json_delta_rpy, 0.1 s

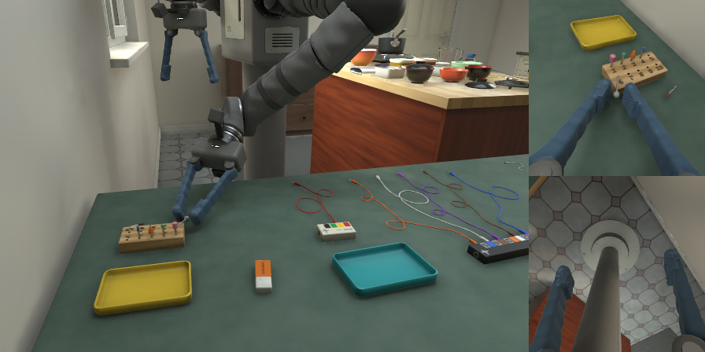R 290 178 211, 0 0 -100, 78 -62 0, 124. L 390 571 29, 61 61 -50, 71 -70 0, 17. Camera 486 1138 336, -36 -85 -39, -92 39 1

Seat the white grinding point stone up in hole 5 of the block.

{"left": {"position": {"x": 0.0, "y": 0.7, "z": -2.1}}}
